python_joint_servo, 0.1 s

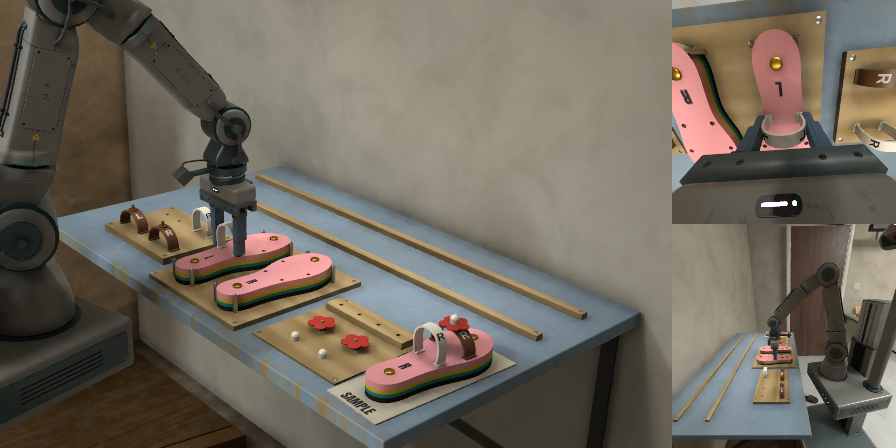R joints 35 8 11 130 -3 41 -10, 383 -150 55, 1 -1 -100, 21 98 0, 53. Torso joints 393. Base. Camera -775 -1236 719, 75 55 -37, 60 -80 3
arm.servo_j([0.608, 0.148, 0.186, 2.266, -0.044, 0.722, -0.178])
arm.gripper.move(0.053)
torso.move(0.393)
base.move(0.000, 0.000, 0.000)

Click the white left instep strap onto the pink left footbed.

arm.servo_j([0.608, 0.148, 0.186, 2.267, -0.044, 0.720, -0.177])
arm.gripper.move(0.063)
